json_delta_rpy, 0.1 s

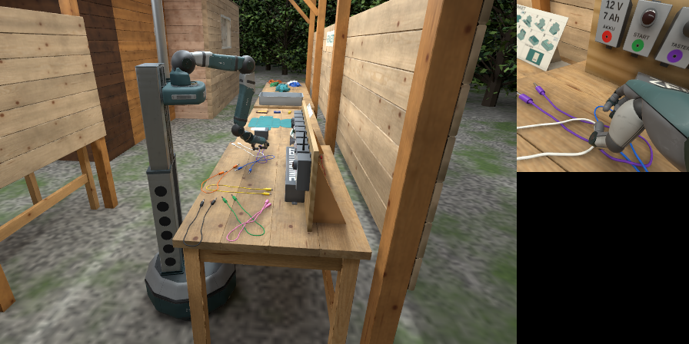R 473 199 889, 18 46 -87, 98 -13 13, 13, tips 17 27 107, 17 67 107, 6 44 75. Base. Camera 199 -1582 1509, 13 91 -39, 99 -14 1

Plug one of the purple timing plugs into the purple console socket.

{"arm": {"position": {"x": 6.2, "y": 26.1, "z": -1.7}, "rotation": {"roll": 1.1, "pitch": -0.3, "yaw": 2.1}}}
